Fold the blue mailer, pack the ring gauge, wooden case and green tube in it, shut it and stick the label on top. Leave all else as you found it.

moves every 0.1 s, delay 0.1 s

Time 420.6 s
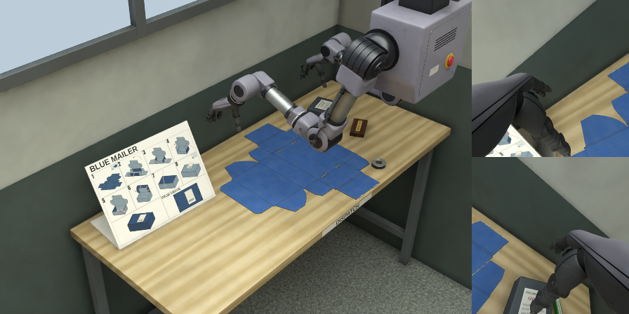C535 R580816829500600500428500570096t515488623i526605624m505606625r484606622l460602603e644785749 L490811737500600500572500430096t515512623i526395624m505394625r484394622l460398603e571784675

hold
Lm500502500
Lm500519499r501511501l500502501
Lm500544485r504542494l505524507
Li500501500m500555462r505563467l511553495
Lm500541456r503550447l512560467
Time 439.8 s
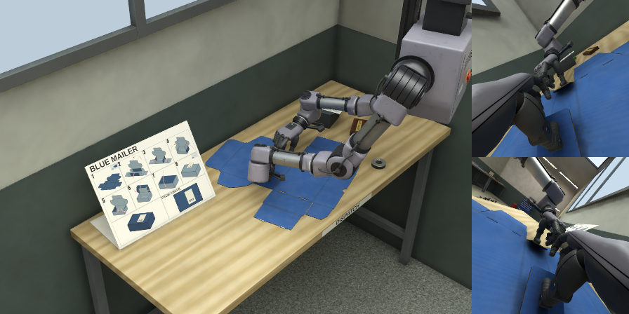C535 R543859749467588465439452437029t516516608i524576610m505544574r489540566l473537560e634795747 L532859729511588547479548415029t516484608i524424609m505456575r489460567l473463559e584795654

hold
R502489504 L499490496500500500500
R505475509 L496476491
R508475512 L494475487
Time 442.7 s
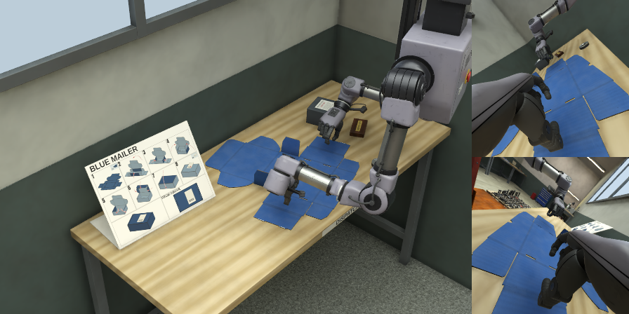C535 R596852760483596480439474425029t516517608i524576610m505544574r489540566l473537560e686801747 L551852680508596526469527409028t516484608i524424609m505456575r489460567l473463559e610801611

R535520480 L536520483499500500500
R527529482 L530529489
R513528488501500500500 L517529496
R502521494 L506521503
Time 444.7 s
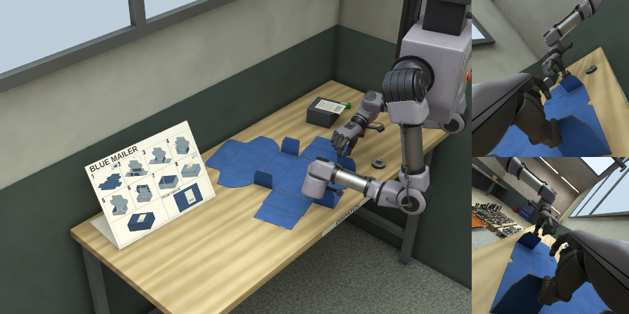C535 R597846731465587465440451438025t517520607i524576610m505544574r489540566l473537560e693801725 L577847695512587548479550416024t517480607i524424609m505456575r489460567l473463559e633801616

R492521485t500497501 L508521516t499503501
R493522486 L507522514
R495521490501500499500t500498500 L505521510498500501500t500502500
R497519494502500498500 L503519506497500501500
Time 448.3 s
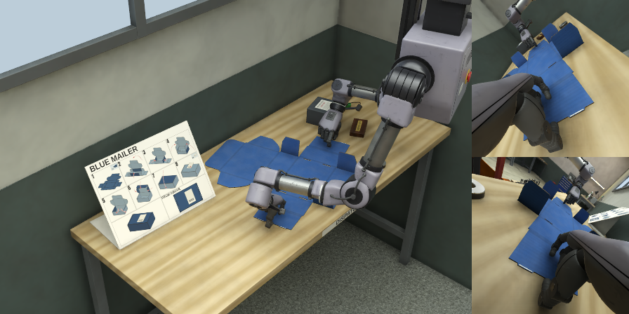C535 R596867784496600494446493416030t515515608i524576610m505544574r489540566l473537560e667799760 L532867667502600506458506409029t515485608i524424609m505456575r489460567l473463559e591799621

Lt500499500
Lt500498500
R499499498499500501500t500502500 L501500502502500499500
R500495499495500504500 L501496501506500497500
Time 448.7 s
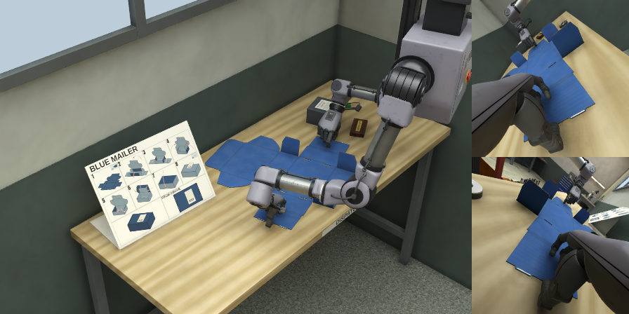C535 R596867784496600494446493416031t515515609i524576610m505544574r489540566l473537560e667799760 L532867667502600506458507409030t515485609i524424609m505456575r489460567l473463559e591799621

R500490500491500506500t500503499 L501491500510500495500t500497499
R500485499491500505500 L501485501510500496500
R498482497494500503500t500504499 L501481503507500498500t500496499
R497480493497500502500t500504499 L504480506
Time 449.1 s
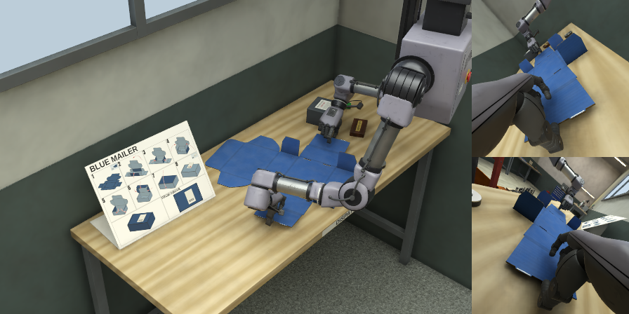C535 R595861784490598484447481417031t515515609i524576610m505544574r489540566l473537560e670797764 L532861668507598518459519411030t515485609i524424609m505456575r489460567l473463559e589797615

R495479490498500501500 L506479510501500499500
R494479486t500505498 L507479514501500499500t501495498
R492480484t501505498 L508480516
R490483480 L511483520
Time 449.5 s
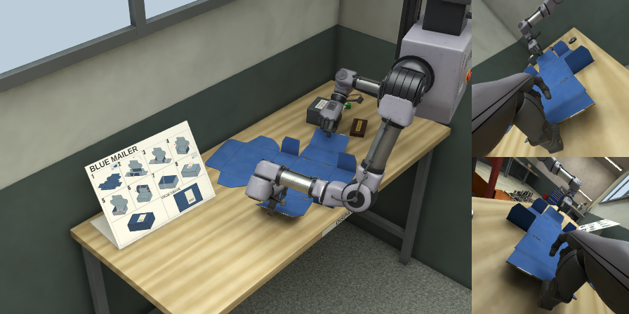C535 R593852780489598483447480417029t515516608i524576610m505544574r489540566l473537560e672798763 L534852672507598518459520411029t516484608i524424609m505456575r489460567l473463559e591798614

R489486478 L512486522
R493493483 L510493516t500497500
R498500493t499502500 L505500506
R506508508t499501501 L497508491t499499501
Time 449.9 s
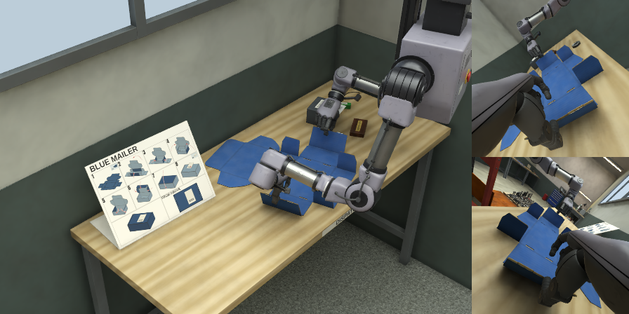C535 R590847774489598483447480418026t516519607i524576610m505544574r489540566l473537560e671799759 L537847677508598518459520411027t516482607i524424609m505456575r489460567l473463559e594799617

R511510516t499500501 L494511483
R512498503498500501500t499500501 L504499489503500499500t499499501
R511483487497500502500t500499501 L517483499504500498500t500500501
R509481477497501503500t500498501 L524480505504499499500t500502500
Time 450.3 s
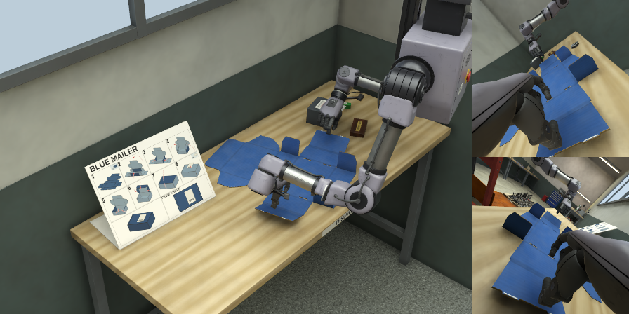C535 R594846775488597481448477418027t515518608i524576610m505544574r489540566l473537560e677798762 L539846673509597522459523412026t515481608i524424609m505456575r489460567l473463559e595798610

R508486473497501505500 L526486509505499500500
R508489464498502507500 L534489514507498502500
R510491455500503509500 L543491519507497505500t500501500
R511500449502504509500 L548500520505496507500
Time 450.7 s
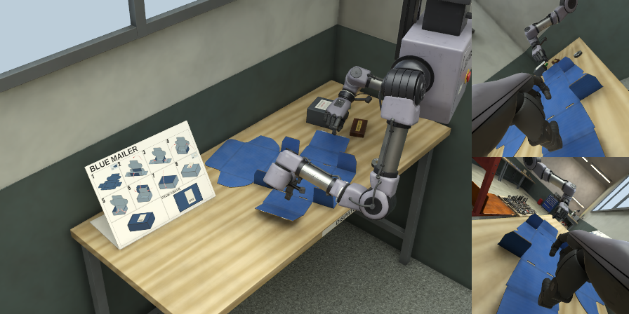C535 R597841763479596479448471420028t515517609i524576610m505544574r489540566l473537560e685799757 L550841678506596529461529413028t515483608i524424609m505456575r489460567l473463559e603799606

R510508451505505508500 L546508521504495509500
R508513461506504506500 L536513516502496509500
R506513472505503504500 L526514511500497507500
R502508486 L513509507
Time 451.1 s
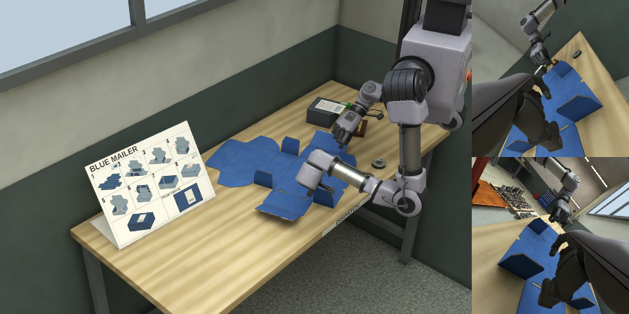C535 R600845743468594489445472421028t515517609i524576610m505544574r489540566l473537560e694801727 L569845686491594533463528411028t515483608i524424609m505456575r489460567l473463559e633801616

R500503496
hold
hold
hold
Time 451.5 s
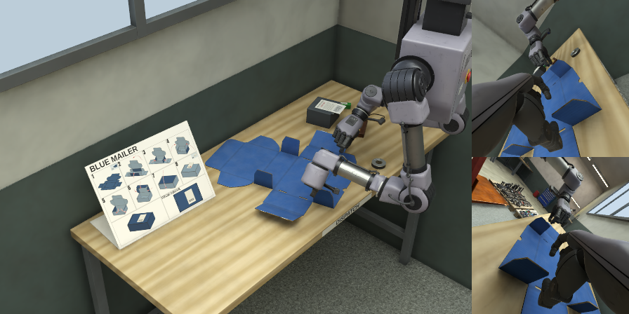C535 R600846742468594489445472421028t515517609i524576610m505544574r489540566l473537560e694800725 L570846686491594533463527411028t515483608i524424609m505456575r489460567l473463559e635800617

R500500500501500500500
hold
hold
Li500500501
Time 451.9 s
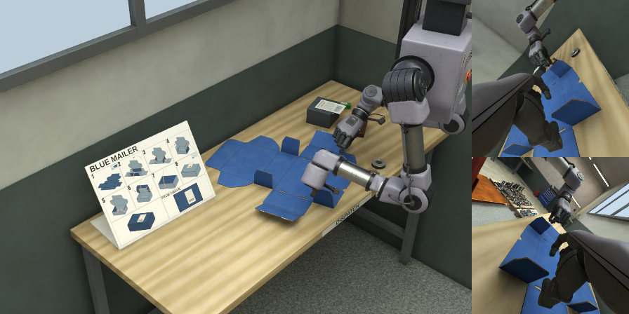C535 R600846742468594490445473421028t515517609i524576610m505544574r489540566l473537560e694800725 L570846686491594533463527411028t515483608i524424609m505456575r489460567l473463559e635800617

Lt500502504i500497506m500500504
Lt500509512i501488513m500497520r500501513l500502505
Lt500519515i502478514m500476542r500493537l500499527
Lt500525510i502479508m500445544r497456553l496475546
Li501485501m500448528r495439541l489443539
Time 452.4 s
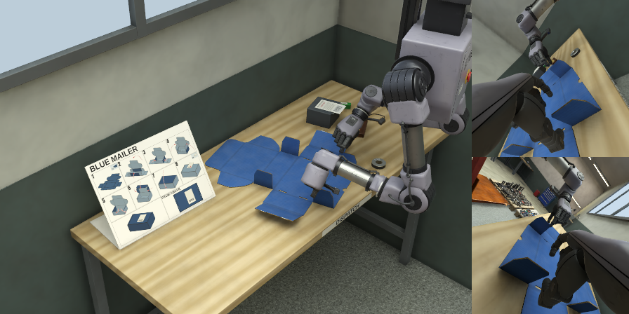C535 R600846742468594490445473421028t515517609i524576610m505544574r489540566l473537560e694800725 L570846686491594533463527411069t515502624i525401625m505434618r489451606l473461589e635800617

Lm500465508r496449517l488441517
Lt500503499m500483500
Li500499500r499488498l497484494
hold
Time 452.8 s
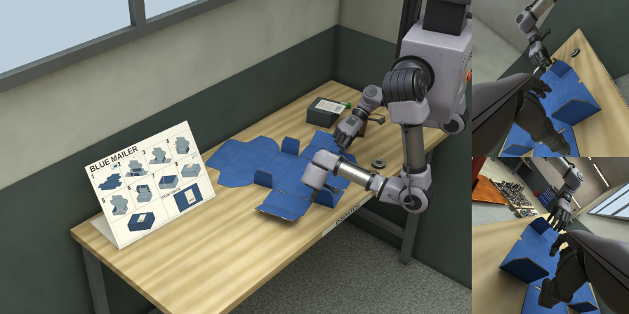C535 R600846742468594490445473421028t515517609i524576610m505544574r489540566l473537560e694800725 L570846686491594533463528411096t515511623i526395624m505395626r484399623l461402605e635800617

hold
Rt500499502i500502503m500500502 Lr500498499
Rt500494509i501509511m500501515r500499508l500499502
Rt500484514i501520515m500518538r500502529l501499519
Rt500477512i502521511m500549547r498531551l498516542
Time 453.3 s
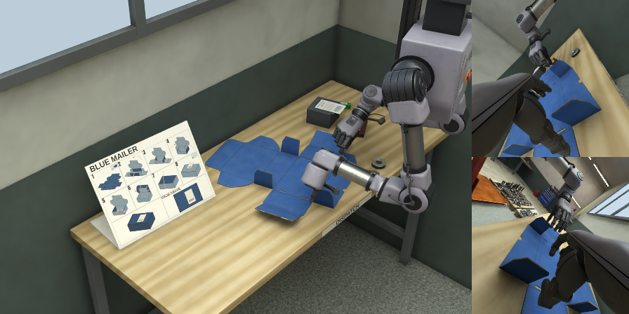C535 R600846742468594490445473421036t515513615i524583618m505543584r489539571l473537561e694800725 L570846686491594533463528411096t515512623i526394624m505394625r484394621l461400604e635800617

Rt500478505i501515503m500558533r496558546l490550544
Rm500545512r495557525l487562523
Ri500505499m500519500r497538504l491544502
Rm500507499r498517498l496520494
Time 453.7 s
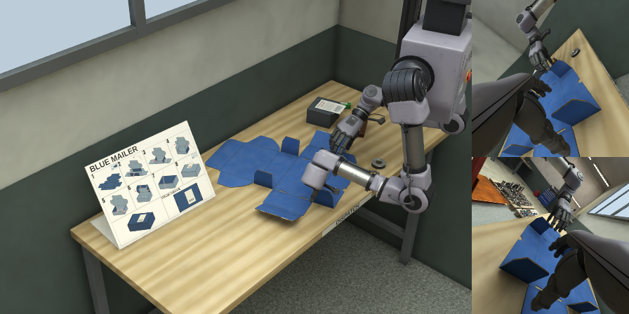C535 R600846742468594490445473421096t515490623i526602625m505599626r485589624l465580610e694800725 L570846686491594533463527411096t515512623i526394624m505394625r484394621l461400604e635800617

Rl498508496
hold
Rl500502499
Rl500501500
